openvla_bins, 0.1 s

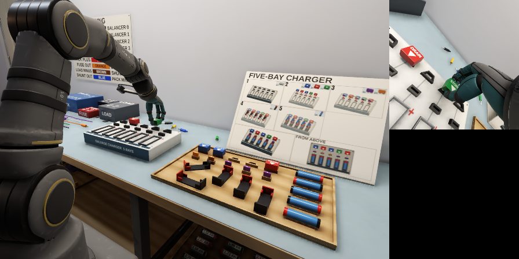R -148 -32 806, -3 95 32, 46 -27 85, 21, tips 13 23 104, 17 56 105, 3 57 105. Base. Camera 1130, 3 -95 -32

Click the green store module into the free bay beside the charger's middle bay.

128 128 128 128 128 128 19 128 128 128 128 128 128 128 128 128 128 128 128
